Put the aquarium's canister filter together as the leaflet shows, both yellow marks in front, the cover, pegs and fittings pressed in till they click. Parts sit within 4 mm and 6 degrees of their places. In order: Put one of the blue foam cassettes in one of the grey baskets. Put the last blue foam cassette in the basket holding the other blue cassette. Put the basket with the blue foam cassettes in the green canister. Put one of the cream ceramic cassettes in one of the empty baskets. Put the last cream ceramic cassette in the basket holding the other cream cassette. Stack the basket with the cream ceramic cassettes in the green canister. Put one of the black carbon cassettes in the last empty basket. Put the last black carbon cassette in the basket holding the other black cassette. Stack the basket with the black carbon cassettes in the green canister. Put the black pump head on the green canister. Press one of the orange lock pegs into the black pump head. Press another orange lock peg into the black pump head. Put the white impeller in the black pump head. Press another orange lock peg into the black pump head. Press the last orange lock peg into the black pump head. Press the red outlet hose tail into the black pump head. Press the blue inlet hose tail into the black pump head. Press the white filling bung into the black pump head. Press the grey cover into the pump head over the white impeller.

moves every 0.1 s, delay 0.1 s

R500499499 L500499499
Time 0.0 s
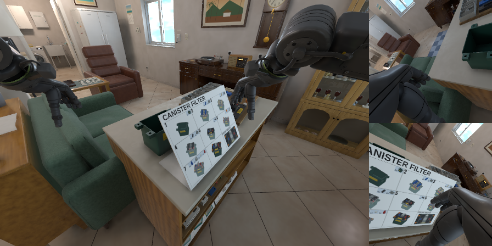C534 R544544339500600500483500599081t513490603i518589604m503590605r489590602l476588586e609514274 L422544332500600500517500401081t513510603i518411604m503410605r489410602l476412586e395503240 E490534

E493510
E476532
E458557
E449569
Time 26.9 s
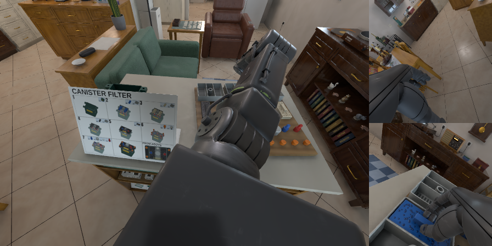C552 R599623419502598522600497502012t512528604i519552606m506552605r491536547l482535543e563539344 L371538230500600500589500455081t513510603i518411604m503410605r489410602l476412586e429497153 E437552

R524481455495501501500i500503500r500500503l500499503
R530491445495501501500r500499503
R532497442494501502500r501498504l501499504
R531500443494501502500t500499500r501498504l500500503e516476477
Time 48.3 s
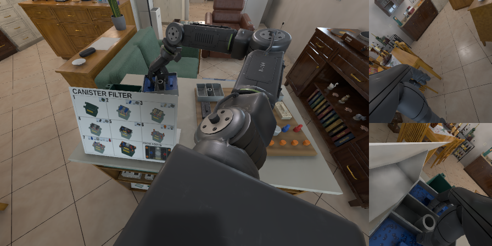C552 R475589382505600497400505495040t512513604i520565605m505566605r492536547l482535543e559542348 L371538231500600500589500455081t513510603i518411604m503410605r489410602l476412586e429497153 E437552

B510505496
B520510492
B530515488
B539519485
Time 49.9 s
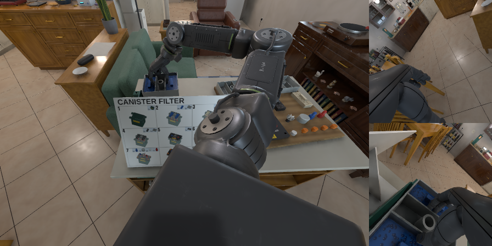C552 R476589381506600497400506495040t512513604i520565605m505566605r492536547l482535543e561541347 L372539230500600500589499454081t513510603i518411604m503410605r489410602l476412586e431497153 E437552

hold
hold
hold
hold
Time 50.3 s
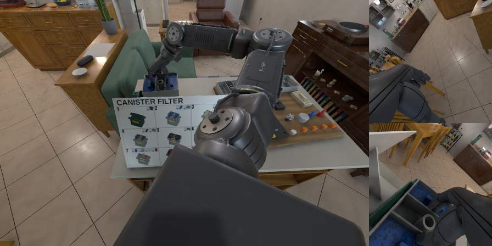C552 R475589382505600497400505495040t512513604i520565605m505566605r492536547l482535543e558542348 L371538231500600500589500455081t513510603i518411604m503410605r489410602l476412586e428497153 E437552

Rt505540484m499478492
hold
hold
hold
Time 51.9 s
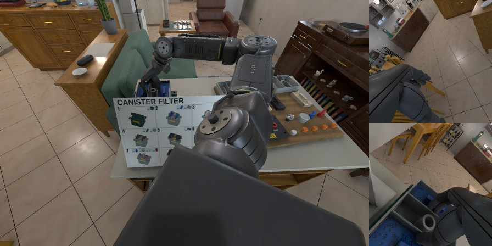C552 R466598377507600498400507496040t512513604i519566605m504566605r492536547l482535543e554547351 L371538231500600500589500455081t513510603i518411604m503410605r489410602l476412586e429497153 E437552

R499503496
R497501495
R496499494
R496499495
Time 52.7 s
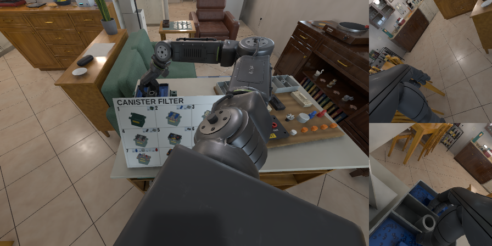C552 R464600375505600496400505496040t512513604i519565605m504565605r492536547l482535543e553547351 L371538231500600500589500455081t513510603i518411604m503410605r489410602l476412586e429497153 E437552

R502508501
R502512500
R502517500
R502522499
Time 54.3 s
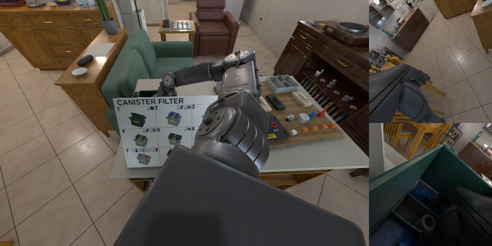C552 R465632376502600491400502496040t512513605i520565605m506565605r492536547l482535543e547557353 L371538231500600500589500455081t513510603i518411604m503410605r489410602l476412586e429497153 E437552

Rt501522495i499489498m499489497
R501496499t500499500i500499500m500499500
R501490499i500501500m500501500
R501481499t500499500i500501500m500501500
R500466499t500499500i500502500m500502500
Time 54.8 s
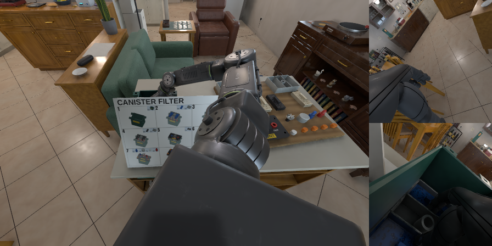C552 R465630376502600491400502496044t512511605i520567605m506567605r492536547l482535543e548556353 L371538230500600500589500455081t513510603i518411604m503410605r489410602l476412586e429497153 E437552

R500454498t500498500i500503500m500502500
R500442499t500494500i500506500m500506500r500499504l501498502
R501437499500501500500t500496500i500504500m500504500r500499503l500499505
R506442499499507501500t500499500i500501500m499501500r500498504l500499503
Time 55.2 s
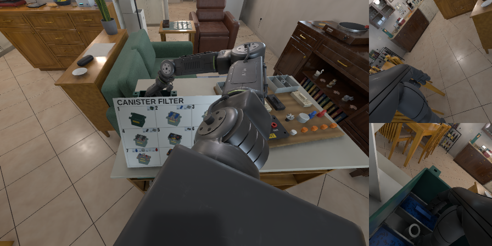C552 R465612376502600492400502497053t512507605i520572605m506572605r492535550l482533545e552549352 L371538231500600500589500455081t513510603i518411604m503410605r489410602l476412586e429497153 E437552

R512453500499515500500r500499504l500500502
R524469502499520500500r500499504l500500501
R533483503500523500500r500501503e528470481
R540493504500524500500r500500502l500500501
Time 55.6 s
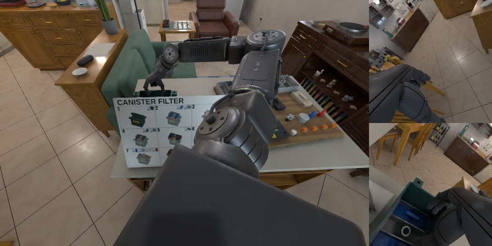C552 R472600377500600491401502517051t512507605i520571605m505571605r492534554l482533547e560539347 L371538231500600500589500455081t513510603i518411604m503410605r489410602l476412586e429497153 E437552

R543499505500524501500l500500501
R544502505500524501500l501500501
R544503505500523500500l501500501
R543504505500523500500l500500501
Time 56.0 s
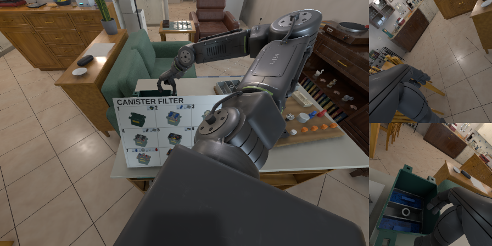C552 R486600379497600492410501544051t512507605i520571605m505571605r492534555l482533548e568529339 L371538231500600500589500455081t513510603i518411604m503410605r489410602l476412586e429497153 E437552

R543504504500523500500l500500501
R543505504500524500500l500500501
R544505504500524500500
R544505505500524500500
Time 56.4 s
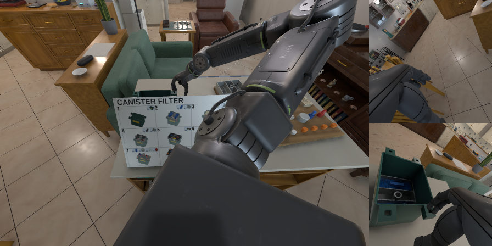C552 R500602381494600493426501567051t512507605i520571605m505571605r492534555l482533549e570518331 L371538231500600500589500455081t513510603i518411604m503410605r489410602l476412586e429497153 E437552

R543504505500524500500e497475486
R542505504500523500500
R543505504499524500500
R544505505500524500500
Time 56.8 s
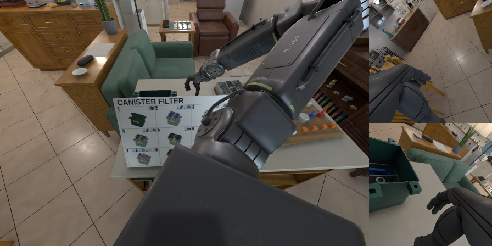C552 R515604383492600494447501585051t512507605i520571605m505571605r492534555l482533550e573513326 L371538231500600500589500455081t513510603i518411604m503410605r489410602l476412586e429497153 E437552

R544505505500524500500
R543505505500524500500
R542505505500524499500
R542505505500524499500
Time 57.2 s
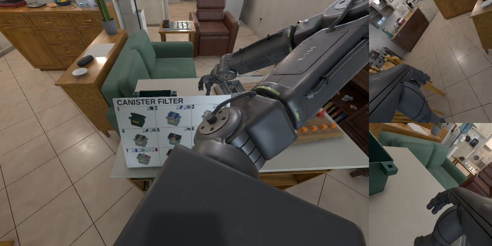C552 R529606385490599497473501596051t512507605i520571605m505571605r492534555l482533550e580518319 L371538231500600500589500455081t513510603i518411604m503410605r489410602l476412586e428497154 E437552

R543505505500524499500
R543505504501524500500
R543505504501524500500
R543505504500524500500
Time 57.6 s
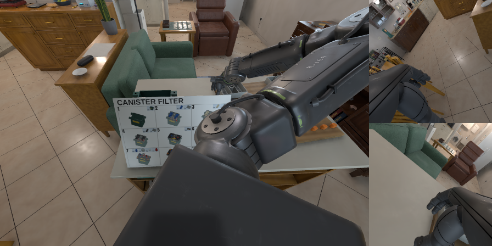C552 R544608387490599500502500600051t512507605i520571605m505571605r492534555l482533550e585522314 L371538231500600500589500454081t513510603i518411604m503410605r489410602l476412586e428497154 E437552

R543505505500524500500
R543504505500524499500
R543505505500524499500
R543505505500524499500
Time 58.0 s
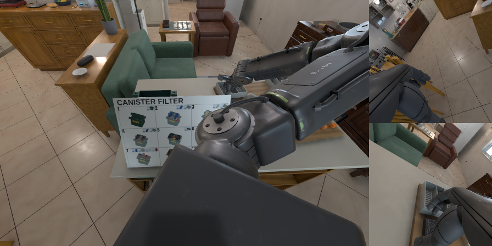C552 R559610389490599502530501596051t512507605i520571605m505571605r492534555l482533550e588524311 L371538231500600500589500455081t513510603i518411604m503410605r489410602l476412586e428497154 E437552

R543505504500524500500
R542505504501524500500
R542505504501524499500
R542505505501524499500
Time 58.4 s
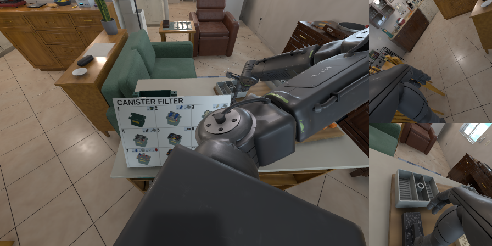C552 R575613391491599506558501581051t512507605i520571605m505571605r492534555l482533550e589527311 L371538231500600500589500455081t513510603i518411604m503410605r489410602l476412586e428497154 E437552

R542505505500524499500
R542504505500524500500
R542504505500524499500
R543505505500524499500e499511508
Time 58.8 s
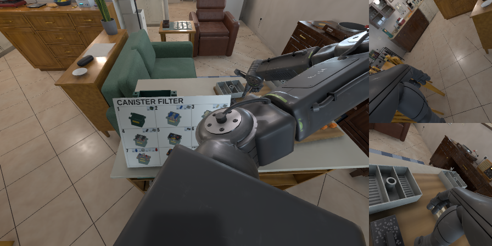C552 R588614393493599507577501564051t512507605i520571605m505571605r492534555l482533550e588529313 L371538231500600500589500455081t513510603i518411604m503410605r489410602l476412586e428497154 E437552

R542505505501523499500
R542505505501523499500
R542504504500524499500
R540505505500523500500
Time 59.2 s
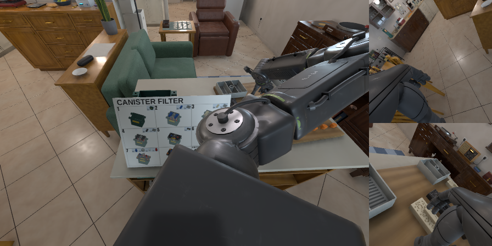C552 R602616395495599509591500541051t512507605i520571605m505571605r492534555l482533550e588533316 L371538231500600500589500455081t513510603i518411604m503410605r489410602l476412586e428497154 E437552

R537504504500522500500
R531503504501518499500
R524502503501514499500
R515501501
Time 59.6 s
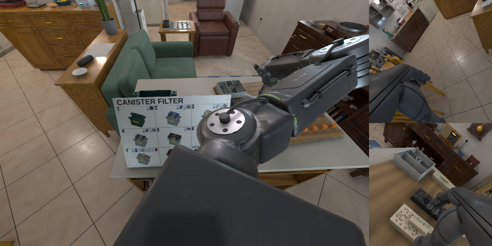C552 R614618397498599510598500519051t512507605i520571605m505571605r492534555l482533550e586537321 L371538231500600500589500455081t513510603i518411604m503410605r489410602l476412586e428497153 E437552

hold
hold
hold
hold
R499508499t500502500i500497500m500497500
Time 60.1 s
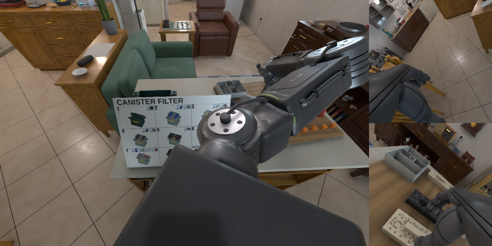C552 R615618397498599511599500516051t512507605i520571605m505571605r492534555l482533550e585538322 L371538231500600500589500455081t513510603i518411604m503410605r489410602l476412586e428497154 E437552

R498517499t500508500i500492500m500492500
R498525499t500512500i500488500m500488500
R498527499500499500500t500511500i500488500m500488500
R499524499t500509500i500494500m500495500
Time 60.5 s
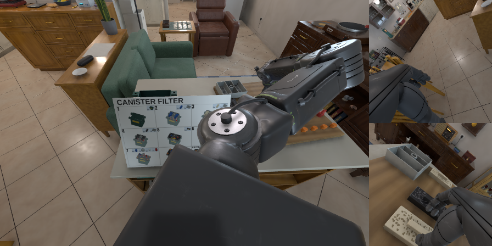C552 R615624397498599511599500516033t512516605i520562606m505561606r492534555l482533550e584542324 L371538231500600500589500455081t513510603i518411604m503410605r489410602l476412586e428497154 E437552

R500518498t500504500i500496500m500496500
R500510498t500499500i500499500m500499500
Rt501508498i499494499m500494498r500500499
Rt500502500i500499500m500499500r500500501
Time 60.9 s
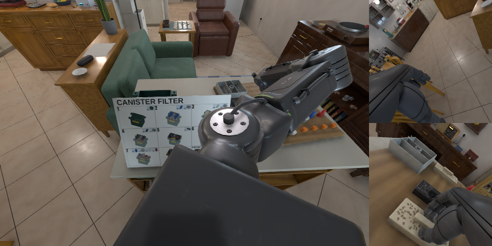C552 R615630397498599511599500517023t512521605i520556606m505556605r492534555l482533550e584544326 L371538231500600500589500455081t513510603i518411604m503410605r489410602l476412586e428497153 E437552

Rr500500501
hold
hold
Rt500505500i500495500m500495500
Rt500506500
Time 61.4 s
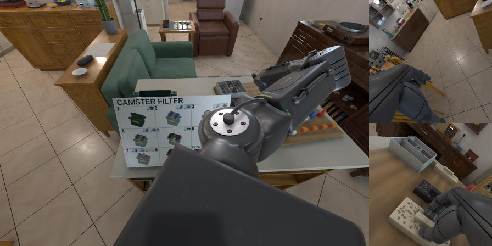C552 R615630397498599511599500517018t513524605i520554606m505554606r492534556l482533550e584544326 L371538231500600500589500455081t513510603i518411604m503410605r489410602l476412586e428497153 E437552

Rt500506500i500494500m500494500
Rt500505500i500494500m500494500
Rt500501500i500497500m500499500
Rt501508497i499496498m500497498r500500499
